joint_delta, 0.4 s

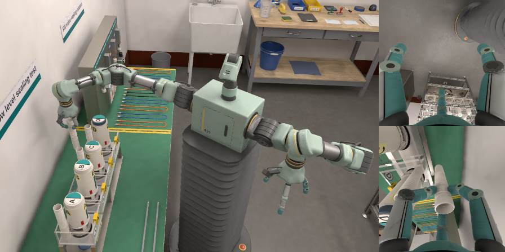R joints 116 81 -115 70 126 -117 121, 376 -682 339, -7 -11 -99, -6 -99 11, 25, tips 0 -19 144, 18 11 145, -18 11 145. L joints 153 75 -116 118 -120 148 -120, 303 399 527, 0 0 -100, -26 -97 0, 142, tips 0 82 147, 71 -41 147, -71 -41 147. Torso joints 492. Base. Camera 1158 539 1447, -65 -42 -63, -57 82 5

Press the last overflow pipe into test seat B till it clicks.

R500356486460567504509515t500540469i454473448m547473449 L500501500501500500500500 B500500500
